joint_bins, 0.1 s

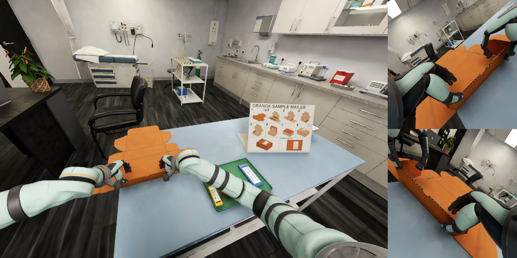R joints 41 32 -32 109 49 -82 69, 546 -80 60, 10 26 -96, 97 17 15, 30, tips 13 18 104, 18 60 106, 4 61 105. L joints 76 54 -75 110 53 -59 96, 549 65 90, 8 -26 -96, -96 24 -15, 30, tips 13 -18 105, 18 -60 106, 3 -61 106. Torso joints 205. Base. Head -23 26. Camera 170 -35 562, 74 -35 -58, -38 -92 7

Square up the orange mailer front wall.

128 128 128 128 128 128 128 95 128 128 128 128 128 128 128 128 128 125 126 128 124 123 131 127 94 128 128 128 128 128 128 128 128 128 128 128 128 128 128 128
